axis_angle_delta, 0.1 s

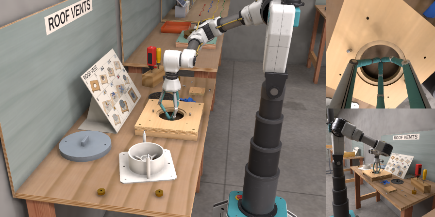R 451 15 26, 0 0 -100, -100 -7 0, 4, tips 0 -8 200, 7 4 199, -7 4 200. Base. Camera 133 1593 850, 20 -88 -43, -98 -22 0

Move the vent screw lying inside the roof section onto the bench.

position: 0.0 0.1 0.5; gripper: 0.0; thumb: 0.0 0.1 0.0; index: -0.3 -0.2 -0.1; middle: 0.2 -0.2 -0.1
